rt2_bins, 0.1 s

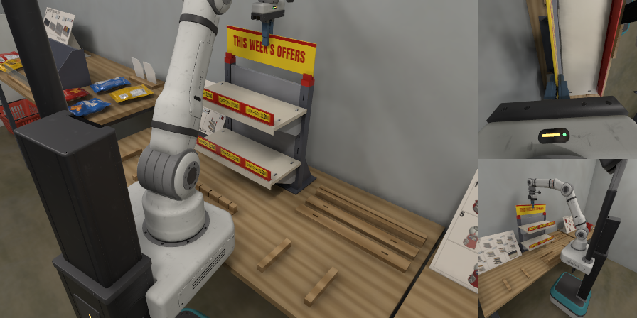R 631 78 514, 0 0 -100, -98 17 0, 3. Base. Camera -397 -486 810, 70 46 -54, 55 -84 0

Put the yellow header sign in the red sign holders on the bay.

0 128 128 126 128 128 128 255 128 128 128
